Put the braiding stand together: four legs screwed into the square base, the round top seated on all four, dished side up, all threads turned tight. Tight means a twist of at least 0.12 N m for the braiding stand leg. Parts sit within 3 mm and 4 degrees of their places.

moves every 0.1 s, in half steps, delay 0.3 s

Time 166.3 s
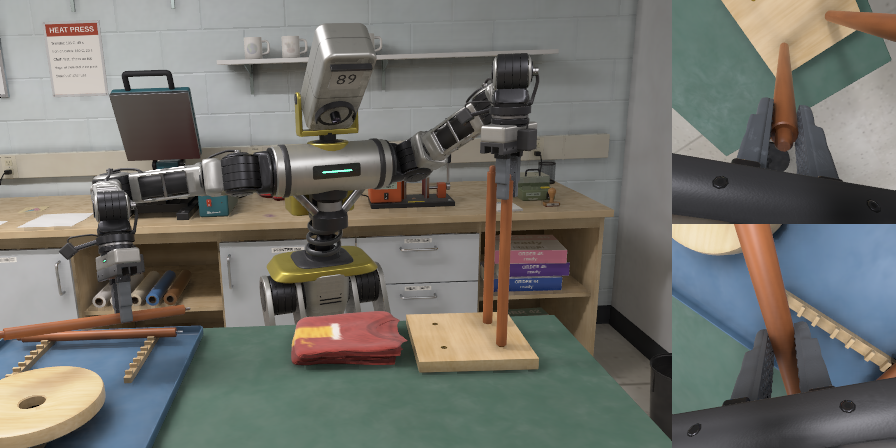C515 R400608509514592464430535563019e367562596 L575556517500600500586500551019e587519586

R550480462485448506500 L500504500500620500500
R552480464484448505500 L500504500500622500500
R552482464484448505500 L500504500500622500500e505508497
R553482467482448503500 L500504500500620500500
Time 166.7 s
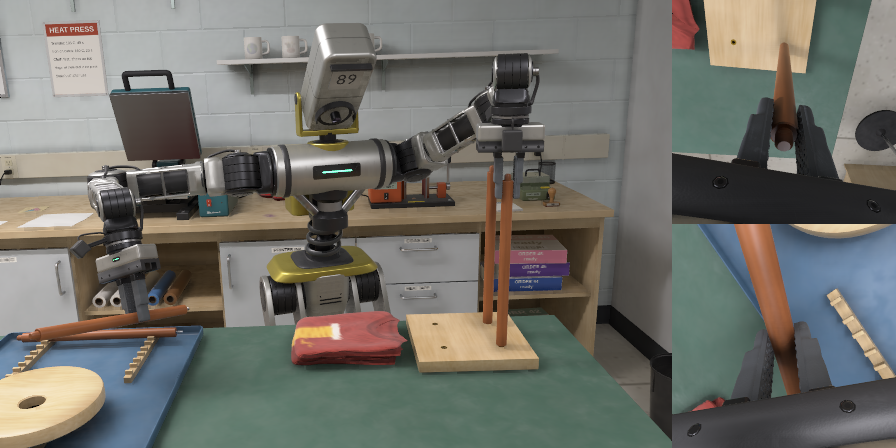C515 R409605501522590463412534532019e368560589 L575556517500600500597500475019e588521585

R554480469483448501500 L500504500500620500500
R555478474481448500500 L502504501500622500500e504508499
R558478477480448498500 L500504500500622500500
R561478482481450494500 L500504500500620500500
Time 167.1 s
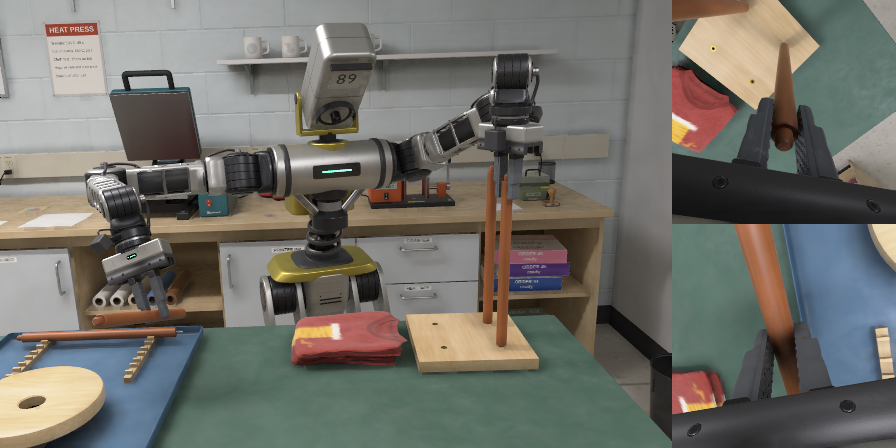C515 R422600493535586464407533487019e371556578 L575557517500600500530500405019e588524584

R562478485479450493500 L500504500500620500500e503506499
R563478489480450491500 L500504500500622500500
R564478492480450489500 L500504500500622500500
R568476497479450487500e519488468 L500504500500620500500e504508499
